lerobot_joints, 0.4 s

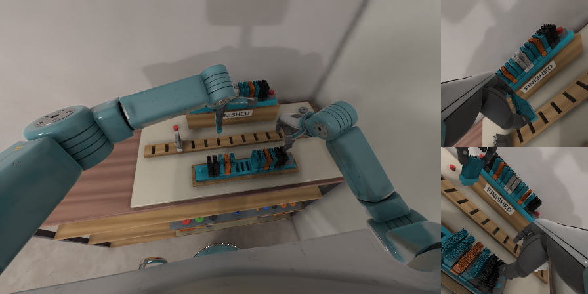R joints 14 32 -9 124 23 -87 24, 456 -277 901, 0 0 -100, 100 0 0, 39, tips 15 10 125, 15 84 126, 6 44 74. L joints 79 0 -82 78 35 -85 76, 547 -66 950, 0 0 -100, -100 0 0, 29, tips 15 -16 124, 16 -76 125, 6 -45 63. Torso joints 325. Base. Camera 133 -11 1370, 56 -9 -82, -15 -99 0
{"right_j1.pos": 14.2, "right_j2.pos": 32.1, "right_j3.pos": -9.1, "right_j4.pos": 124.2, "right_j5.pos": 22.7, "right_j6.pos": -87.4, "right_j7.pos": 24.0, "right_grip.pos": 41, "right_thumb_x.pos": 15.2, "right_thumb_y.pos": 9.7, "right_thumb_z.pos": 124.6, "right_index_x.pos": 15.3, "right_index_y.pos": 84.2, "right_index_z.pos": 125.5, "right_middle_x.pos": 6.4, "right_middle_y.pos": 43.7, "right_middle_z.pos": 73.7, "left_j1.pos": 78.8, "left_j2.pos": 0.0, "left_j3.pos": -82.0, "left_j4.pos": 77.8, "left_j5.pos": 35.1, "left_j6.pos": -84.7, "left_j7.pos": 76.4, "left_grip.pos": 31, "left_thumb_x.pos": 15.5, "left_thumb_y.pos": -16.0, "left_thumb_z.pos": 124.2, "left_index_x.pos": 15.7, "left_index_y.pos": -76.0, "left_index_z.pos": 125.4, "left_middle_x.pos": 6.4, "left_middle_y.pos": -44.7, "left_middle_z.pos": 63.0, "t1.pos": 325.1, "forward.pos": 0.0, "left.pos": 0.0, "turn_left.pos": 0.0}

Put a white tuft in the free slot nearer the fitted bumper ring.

{"right_j1.pos": 16.3, "right_j2.pos": 34.2, "right_j3.pos": -6.3, "right_j4.pos": 120.6, "right_j5.pos": 26.9, "right_j6.pos": -86.3, "right_j7.pos": 21.3, "right_grip.pos": 41, "right_thumb_x.pos": 15.2, "right_thumb_y.pos": 9.4, "right_thumb_z.pos": 124.5, "right_index_x.pos": 15.3, "right_index_y.pos": 84.4, "right_index_z.pos": 125.6, "right_middle_x.pos": 6.5, "right_middle_y.pos": 43.7, "right_middle_z.pos": 73.9, "left_j1.pos": 78.9, "left_j2.pos": -1.5, "left_j3.pos": -83.8, "left_j4.pos": 87.2, "left_j5.pos": 35.1, "left_j6.pos": -92.7, "left_j7.pos": 84.1, "left_grip.pos": 15, "left_thumb_x.pos": 16.8, "left_thumb_y.pos": -31.6, "left_thumb_z.pos": 121.9, "left_index_x.pos": 17.2, "left_index_y.pos": -61.1, "left_index_z.pos": 122.8, "left_middle_x.pos": 6.4, "left_middle_y.pos": -44.7, "left_middle_z.pos": 62.9, "t1.pos": 325.9, "forward.pos": 0.0, "left.pos": 0.0, "turn_left.pos": 0.0}
